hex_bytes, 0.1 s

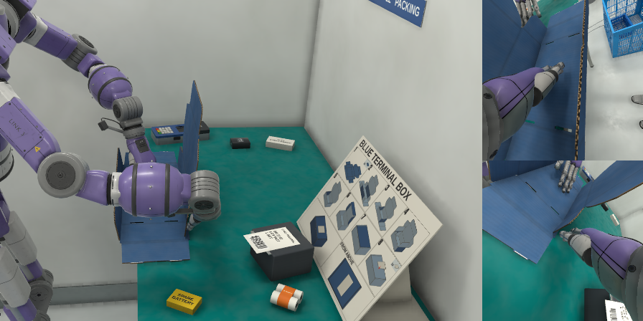R -34 793 1112, 19 98 -7, -13 10 99, 36, tips 48 97 88, 26 142 99, 5 154 102, -18 145 98. L -261 817 1451, -13 98 13, -67 -19 72, 30, tips 56 -104 74, 26 -143 97, 4 -155 100, -18 -145 97. Base. Camera 1646, 3 45 89, 100 -6 0

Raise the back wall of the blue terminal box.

8228027FA7FE80F801A16800800800800800800800800800800800800800800800800800800B29800800800800800800800800800800800800800800800
